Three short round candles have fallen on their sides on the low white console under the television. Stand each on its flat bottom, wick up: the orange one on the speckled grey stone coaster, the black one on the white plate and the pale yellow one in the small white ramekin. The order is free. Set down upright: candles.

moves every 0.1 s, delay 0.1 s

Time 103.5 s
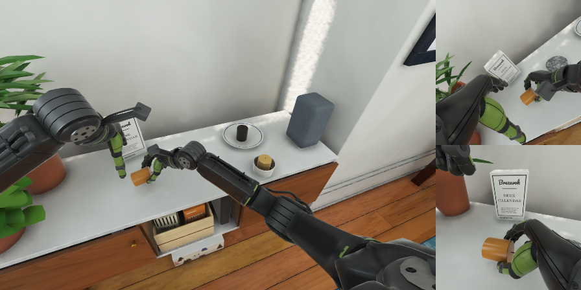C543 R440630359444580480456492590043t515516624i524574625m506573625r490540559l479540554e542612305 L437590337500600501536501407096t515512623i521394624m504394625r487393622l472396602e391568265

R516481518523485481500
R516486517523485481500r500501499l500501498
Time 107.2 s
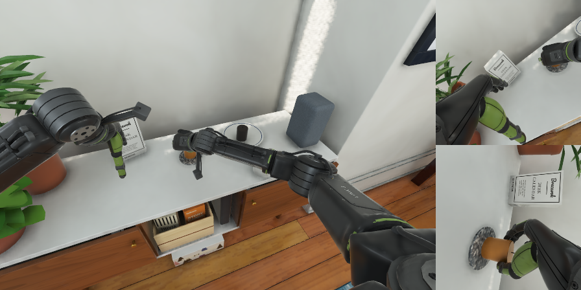C543 R470633394511571570401500516044t515515624i524574626m506574626r490543556l478542551e555591320 L437590337500600501536501407096t515512623i521394624m504394625r487393622l472396602e391568265

Rt500496500i500505500m500505500
R500496497t500488500i500514500m500514500r500499502l500499501
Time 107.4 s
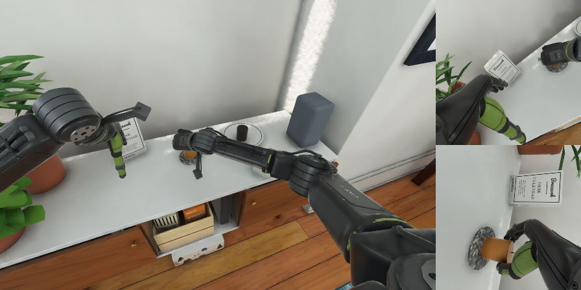C543 R470633394511571570401500516048t515514624i524576626m507576626r490542556l478542551e555591320 L437590337500600501536501407096t515512623i521394624m504394625r487393622l472396602e391568265

R500491496t500484500i500517500m500517500r500499504l501498506
R501482494t500490500i500512500l500499504
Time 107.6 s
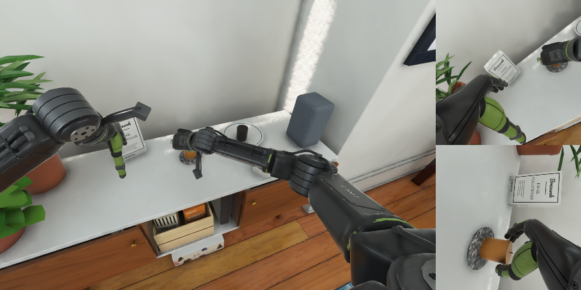C543 R470632394511571570401499516063t515507625i524585626m507585626r490541557l478541551e555591320 L437590337500600501536501407096t515512623i521394624m504394625r487393622l472396602e391568265

R502473491r500499506l500499503
R506468481l500500502
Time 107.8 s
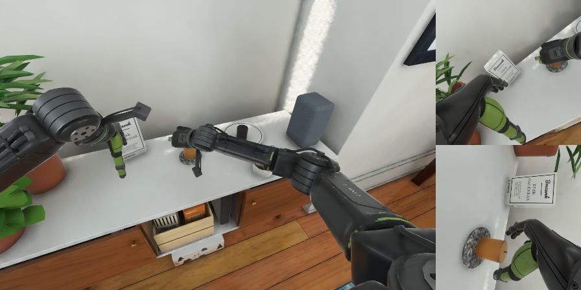C543 R470627392511571570401499516079t515500625i524593626m507593626r490541560l478540555e556590321 L437590337500600501536501407096t515512623i521394624m504394625r487393622l472396602e391568265

R511469471r500500505
R515478466r500500502l501500502
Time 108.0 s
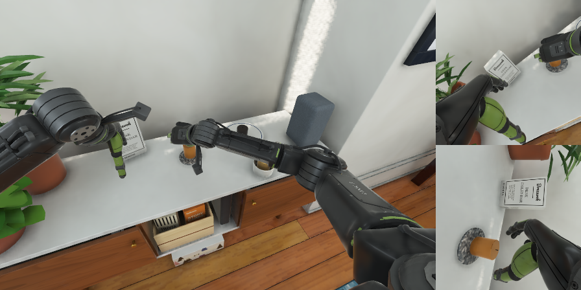C543 R471620388511570570401499516079t515500625i524593626m507594626r490540564l478540556e559588322 L437590337500600501536501407096t515512623i521394624m504394625r487393622l472396602e391568265

R515487466r500500502
R512495473l500500502
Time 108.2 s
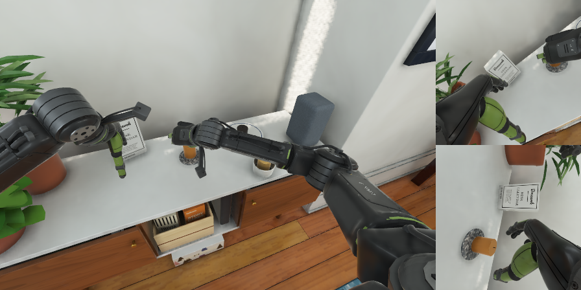C543 R475616381511570570401499516079t515500625i524593626m507594626r490540565l478540557e564587321 L437590337500600501536501407096t515512623i521394624m504394625r487393622l472396602e391568265

R508498481
R504501490l500500501
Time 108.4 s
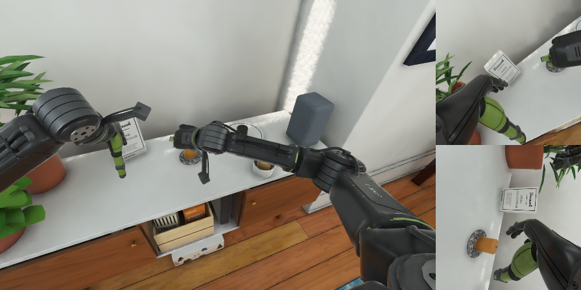C543 R477614376511570570401499516079t515500625i524593626m507594626r490540566l478540558e568587320 L437590337500600501536501407096t515512623i521394624m504394625r487393622l472396602e391568265

R501501496
hold
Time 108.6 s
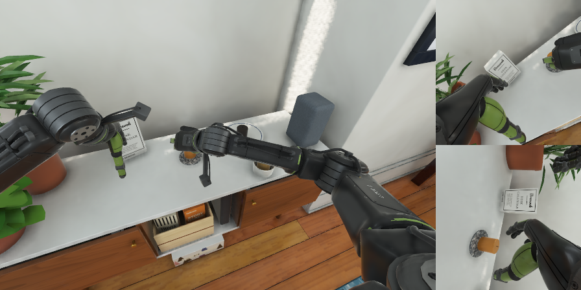C543 R477614374511570570401499516079t515500625i524593626m507594626r490540566l478540559e569588320 L437590337500600501536501407096t515512623i521394624m504394625r487393622l472396602e391568265

hold
hold
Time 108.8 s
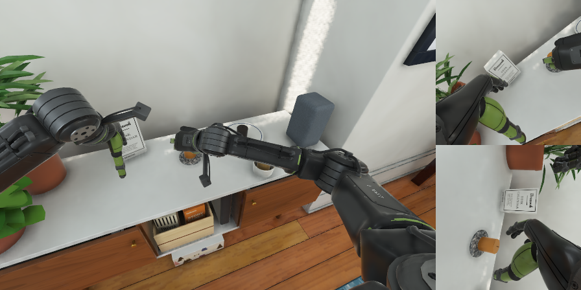C543 R477615374511571570401499516079t515500625i524593626m507594626r490540566l478540559e569588320 L437590337500600501536501407096t515512623i521394624m504394625r487393622l472396602e391568265

hold
hold
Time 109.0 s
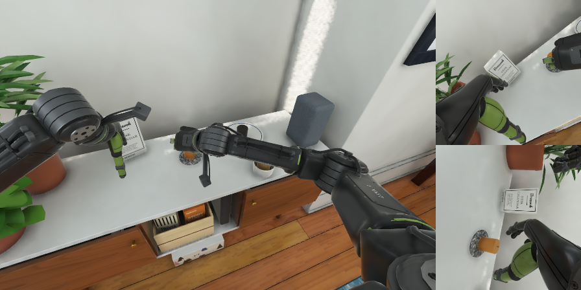C543 R477615374511571570401499516079t515500625i524593626m507594626r490540566l478540559e569588320 L437590337500600501536501407096t515512623i521394624m504394625r487393622l472396602e391568265

hold
hold
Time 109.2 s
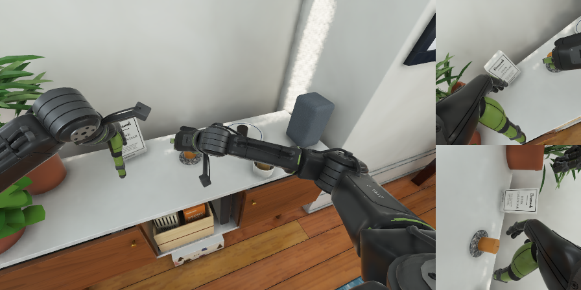C543 R477615374511571570401499516079t515500625i524593626m507594626r490540566l478540559e569588320 L437590337500600501536501407096t515512623i521394624m504394625r487393622l472396602e391568265

done
